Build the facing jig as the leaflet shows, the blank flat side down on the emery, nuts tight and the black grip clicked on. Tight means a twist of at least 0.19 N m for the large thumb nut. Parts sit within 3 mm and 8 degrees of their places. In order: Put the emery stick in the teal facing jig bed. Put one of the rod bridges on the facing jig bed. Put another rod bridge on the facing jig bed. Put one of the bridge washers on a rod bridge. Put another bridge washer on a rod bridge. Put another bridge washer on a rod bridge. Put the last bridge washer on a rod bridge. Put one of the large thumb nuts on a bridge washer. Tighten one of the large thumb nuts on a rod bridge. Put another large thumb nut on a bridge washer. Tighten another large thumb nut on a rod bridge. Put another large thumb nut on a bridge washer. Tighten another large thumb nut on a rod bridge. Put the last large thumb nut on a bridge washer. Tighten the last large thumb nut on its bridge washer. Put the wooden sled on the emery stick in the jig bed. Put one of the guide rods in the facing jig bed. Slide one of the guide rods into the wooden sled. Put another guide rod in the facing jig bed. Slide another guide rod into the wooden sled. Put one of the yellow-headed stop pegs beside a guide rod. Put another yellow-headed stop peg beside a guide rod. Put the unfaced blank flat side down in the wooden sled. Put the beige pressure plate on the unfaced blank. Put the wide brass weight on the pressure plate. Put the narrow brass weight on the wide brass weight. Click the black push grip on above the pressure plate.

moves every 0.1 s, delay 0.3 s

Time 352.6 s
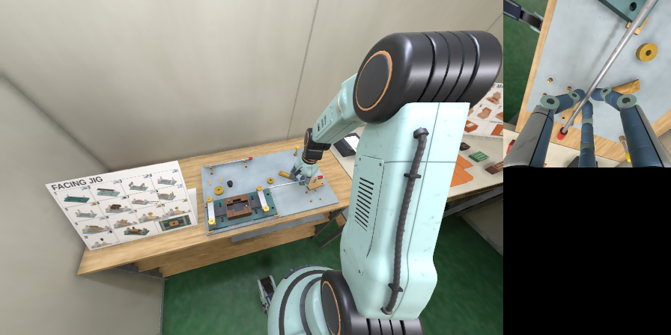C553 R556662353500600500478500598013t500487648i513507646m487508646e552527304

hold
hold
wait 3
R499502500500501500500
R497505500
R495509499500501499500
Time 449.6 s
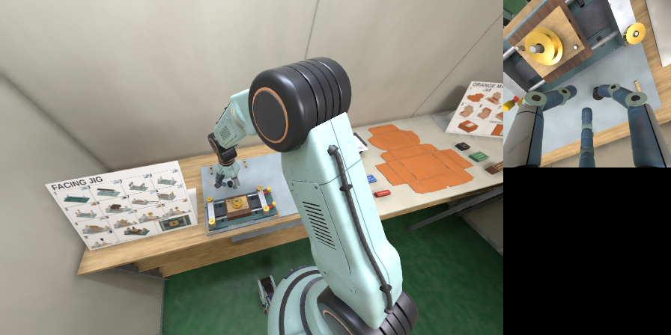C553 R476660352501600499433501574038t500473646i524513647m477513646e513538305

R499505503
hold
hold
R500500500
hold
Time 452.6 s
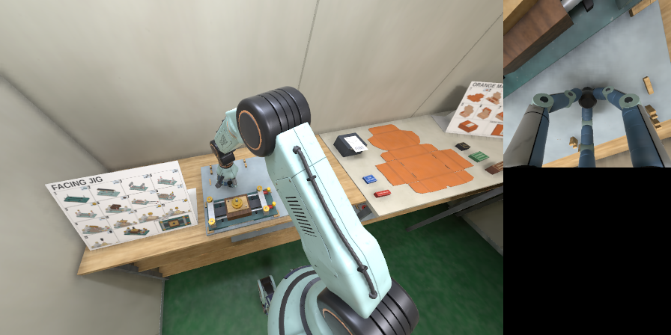C553 R474673358500600500433500574021t500483646i516509646m483510646e510547310

R510467474
R512463466
R513463462
R513463461
R514468462
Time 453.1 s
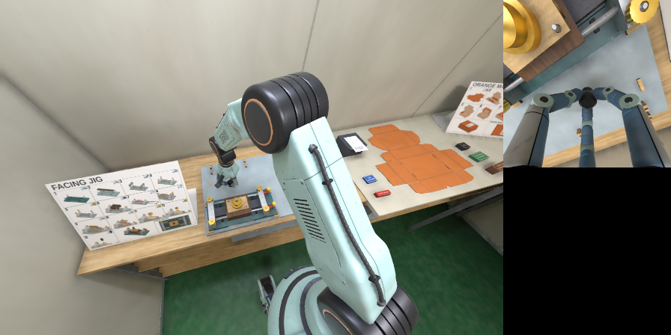C553 R478658348500600501433499574021t500483646i516510646m483510646e515533300

R513478463
R510490471
R505499483
R502502493
R501502498
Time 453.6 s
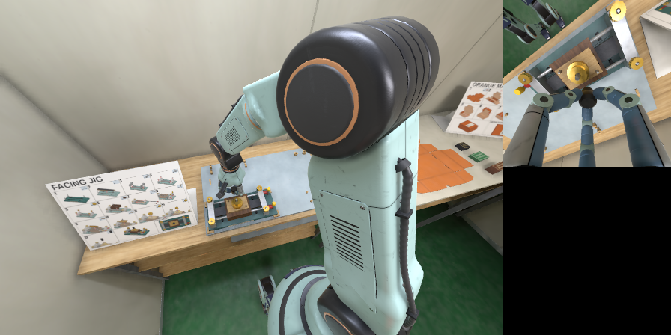C553 R484644330500600501433499574021t500483646i516510646m483510646e525518284

R501501499
hold
hold
hold
hold
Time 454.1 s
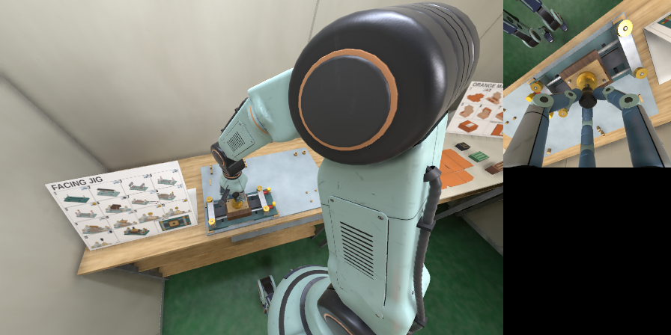C553 R486645326500600500433500574021t500483646i516510646m483510646e525518283

hold
R500501500
R500502499501500501500
R500504499
R500505499501500501500t500526484i466481472m534480472
R500506499501500501500
R500505500
R500504500
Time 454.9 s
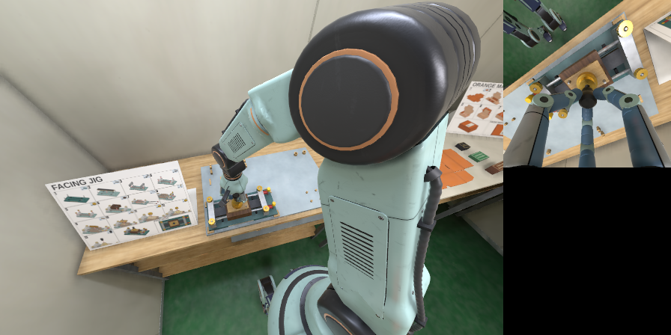C553 R485646326499600501433499574021t500483646i516510646m483510646e525518284

hold
R500501500
hold
hold
hold
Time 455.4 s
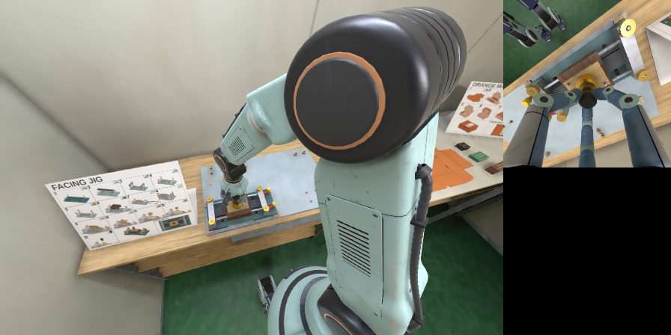C553 R485648326499600502433498574021t500483646i516510646m483510646e524519284

R500501500
R500502500
R500505500
R500506500
R500507500
R500508500
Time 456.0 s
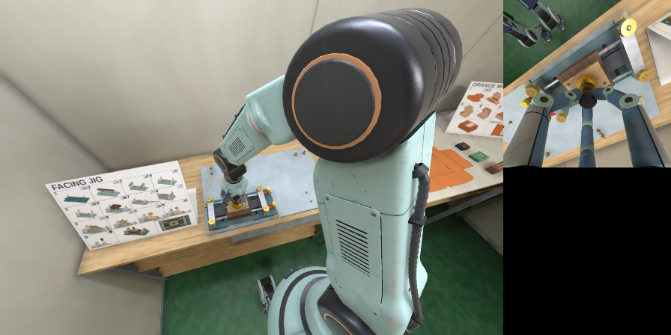C553 R485650326499600502433498574021t500483646i516510646m483510646e524519285

R500508499
R500508499i467480473m533481474
R500508500
hold
hold
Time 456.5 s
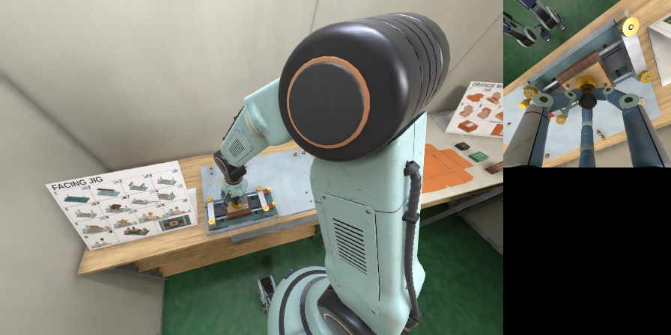C553 R485651326498600502433497574021t500483645i516509646m483510645e523520286

R500507500
R500506500
R500503500
R500501500
R500499500
R500496500
R500496500
R500496500
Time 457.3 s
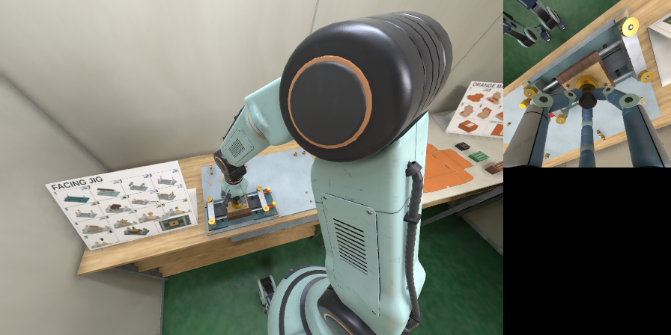C553 R486650326499600502433498574021t500483645i516509646m483510646e524519285

hold
hold
hold
hold
hold
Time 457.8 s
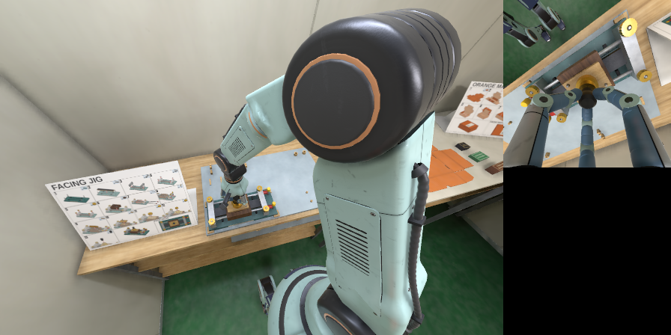C553 R486649326499600502433498574021t500483645i516509646m483510646e524519285

hold
R500500500
R500502500
R500503500
R500502500500500499500
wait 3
Rt500514493i481489489m519489490
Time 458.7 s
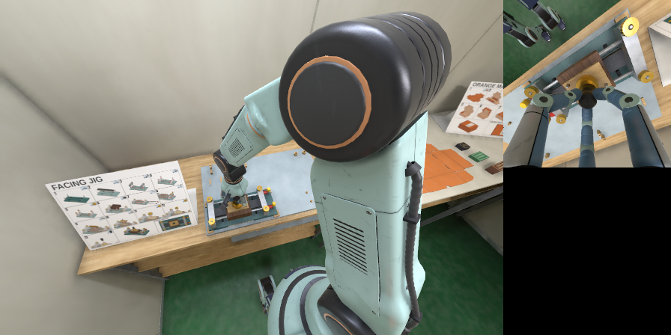C553 R485650326499600502433498574021t500483645i516509646m483510646e523520285

R500501500t500499500i499500500m501500500
Rt500498500i502501500m498501500
Rt500496500i503502500m497502500
Rt500494500i505503500m495503500
Rt500493500i505503500m495503500
Rt500496500m497501500
Rm499500500
R500498500t500500501
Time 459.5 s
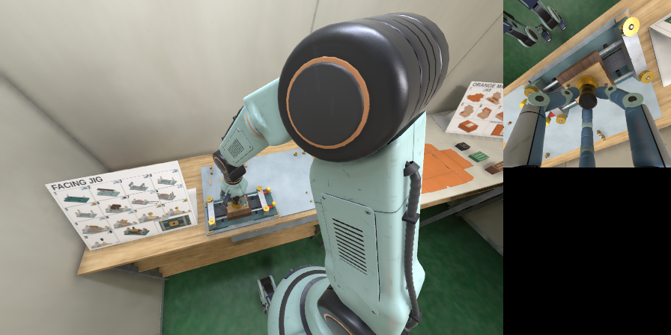C553 R485650326499600502433498574034t500476646i521512646m478513646e523520285

R500495500
R500490500
R500485500
R500480500
R500476500
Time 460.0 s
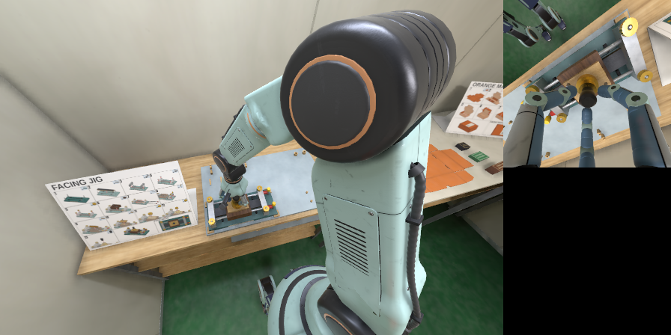C553 R486648326499600502433498574037t500474647i523514646m477513646e524519284

R500476500
R500478500
R500482500
R500488500
R500494500
